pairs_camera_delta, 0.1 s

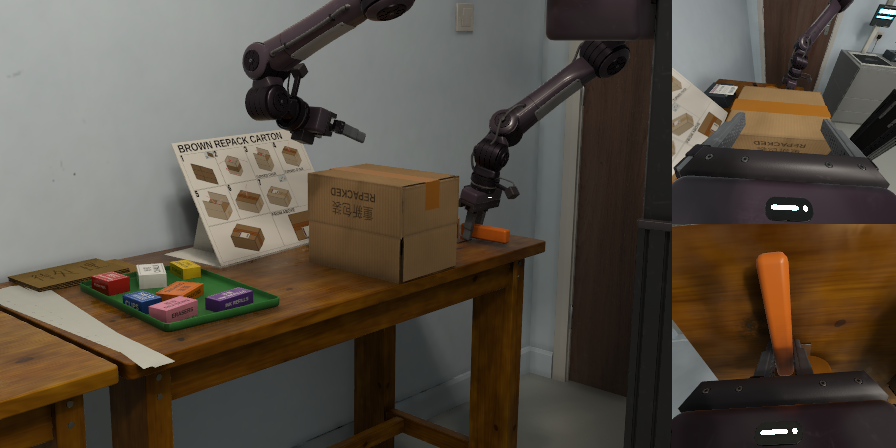R 334 24 2266, -18 91 37, -69 15 -71, 22. L 4 -185 1892, 64 22 73, 72 14 -68, 110. Base. Camera 520, 0 -98 -21

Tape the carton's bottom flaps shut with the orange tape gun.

R: position x=+0 y=+1 z=+0 rotation rx=-0.5 ry=+0.1 rz=-0.5 grip=+40 | L: position x=+0 y=+0 z=+0 | base forward=+0 left=+0 turn_left=+0.0
